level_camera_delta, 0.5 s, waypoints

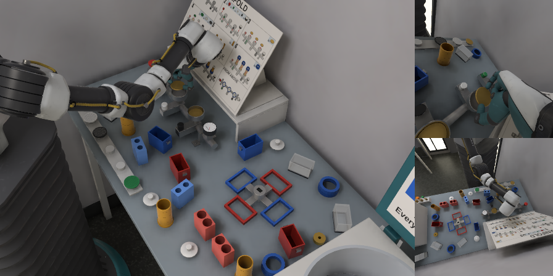R -95 1073 1198, -1 100 -1, -87 -1 49, 25, tips 17 19 106, 16 75 107, 6 44 65, -10 42 57, -22 42 52. Base. Camera 1186, 0 74 67, 100 0 0

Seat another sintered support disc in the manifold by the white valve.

R501508501501500499485t499503499i501496499m500500500r500499501l500500500 B500500500
